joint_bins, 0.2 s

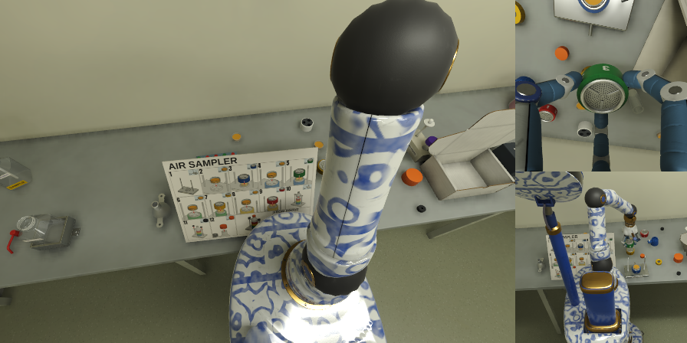R joints -17 17 -50 129 20 41 -122, 362 -154 179, 1 0 -100, 25 97 1, 52, tips 0 -32 146, 30 18 146, -31 18 146. Torso joints 574. Base. Head -6 60. Camera 6 144 781, 50 -5 -87, -10 -99 0

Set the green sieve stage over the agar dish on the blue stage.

123 98 104 144 95 130 151 67 128 128 128 128 128 128 128 128 128 128 128 128 128 128 128
